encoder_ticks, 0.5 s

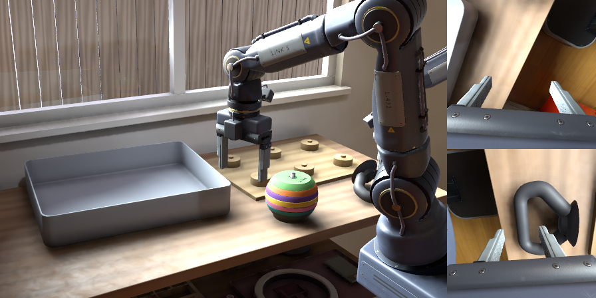R joints 12 35 46 118 -50 60 -23, 361 -82 88, 0 1 -100, 100 -2 0, 56. L joints 31 -3 5 108 -19 67 -90, 317 406 195, 0 0 -100, -94 -35 0, 96. Torso joints 469. Base. Camera -602 972 629, 82 -46 -34, -49 -87 2
2179,2447,2575,3394,1484,2730,1790,56,2398,2012,2101,3276,1832,2812,1027,96,469,0,0,2048

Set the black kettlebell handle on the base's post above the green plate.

2185,2449,2568,3401,1475,2722,1790,56,2396,2011,2103,3278,1832,2812,1031,96,469,0,0,2048
